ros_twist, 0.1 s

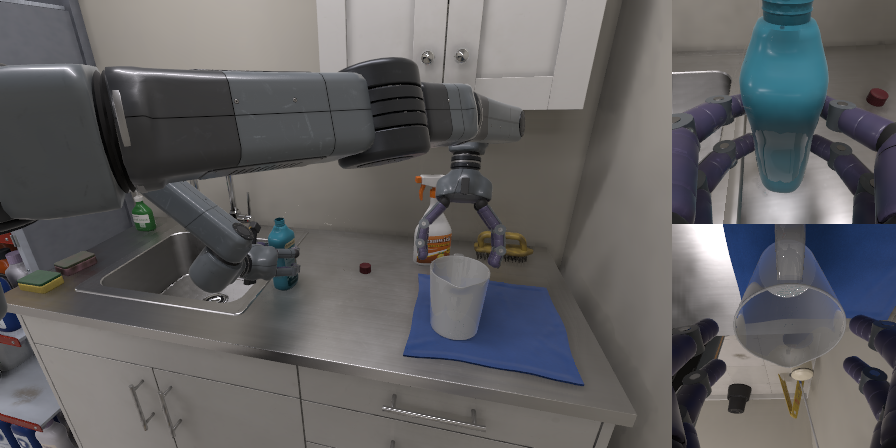R 609 -606 178, -41 1 -91, -2 -100 0, 121, tips 22 -70 176, 22 70 176, -22 70 176, -22 -70 176. L 683 -170 89, 92 -12 -38, -13 -99 0, 47, tips 22 33 175, 22 -33 175, -22 -34 175, -22 33 175. Camera -102 -555 548, 88 26 -40, 27 -96 -4

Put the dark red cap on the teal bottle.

right_twist: {linear: {x: 0.120, y: 0.148, z: 0.009}, angular: {x: 0.04, y: -0.36, z: 0.36}}
right_gripper: {position: 0.100}
right_thumb: {thumb_x: 0.000, thumb_y: 0.000, thumb_z: 0.000}
right_index: {index_x: 0.000, index_y: -0.023, index_z: 0.000}
right_middle: {middle_x: 0.000, middle_y: -0.023, middle_z: 0.000}
right_ring: {ring_x: 0.000, ring_y: 0.023, ring_z: 0.000}
left_twist: {linear: {x: 0.000, y: 0.000, z: 0.000}, angular: {x: 0.00, y: 0.00, z: 0.00}}
left_gripper: {position: 0.032}
left_thumb: {thumb_x: 0.000, thumb_y: 0.000, thumb_z: 0.000}
left_index: {index_x: 0.000, index_y: 0.000, index_z: 0.000}
left_middle: {middle_x: 0.000, middle_y: 0.000, middle_z: 0.000}
left_ring: {ring_x: 0.000, ring_y: 0.000, ring_z: 0.000}
